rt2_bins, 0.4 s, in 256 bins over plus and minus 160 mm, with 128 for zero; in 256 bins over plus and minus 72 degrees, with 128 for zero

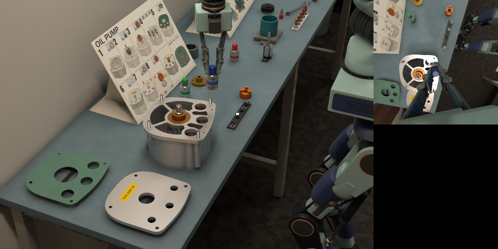R 418 288 263, 0 -1 -100, -88 -47 0, 19. Base. Camera -124 1621 1101, 34 -73 -59, -91 -42 -1

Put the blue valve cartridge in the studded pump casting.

0 130 203 126 128 128 128 236 128 128 128
